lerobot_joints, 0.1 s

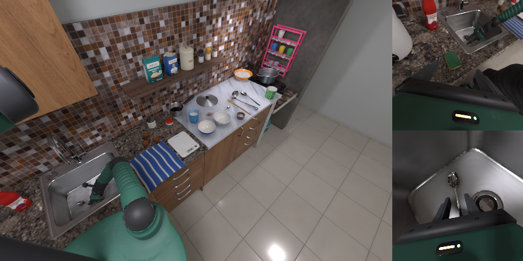R joints 9 98 37 66 6 6 -85, 596 52 60, 29 53 -79, 88 -48 0, 40. L joints 46 37 -28 116 59 73 -158, 330 430 377, 50 -50 -71, -71 -71 0, 104. Torso joints 733. Base. Camera -224 -237 1218, 52 -44 -73, -66 -75 -2
{"right_j1.pos": 9.2, "right_j2.pos": 97.7, "right_j3.pos": 36.5, "right_j4.pos": 65.6, "right_j5.pos": 6.2, "right_j6.pos": 6.3, "right_j7.pos": -85.2, "right_grip.pos": 36, "left_j1.pos": 45.9, "left_j2.pos": 36.6, "left_j3.pos": -27.9, "left_j4.pos": 116.5, "left_j5.pos": 58.8, "left_j6.pos": 73.3, "left_j7.pos": -157.9, "left_grip.pos": 95, "t1.pos": 733.1, "forward.pos": 0.0, "left.pos": 0.0, "turn_left.pos": 0.0}

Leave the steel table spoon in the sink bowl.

{"right_j1.pos": 10.6, "right_j2.pos": 92.2, "right_j3.pos": 35.9, "right_j4.pos": 72.2, "right_j5.pos": 6.7, "right_j6.pos": 5.0, "right_j7.pos": -83.6, "right_grip.pos": 36, "left_j1.pos": 45.9, "left_j2.pos": 36.6, "left_j3.pos": -27.9, "left_j4.pos": 116.5, "left_j5.pos": 58.8, "left_j6.pos": 73.3, "left_j7.pos": -158.0, "left_grip.pos": 95, "t1.pos": 733.2, "forward.pos": 0.0, "left.pos": 0.1, "turn_left.pos": 0.0}
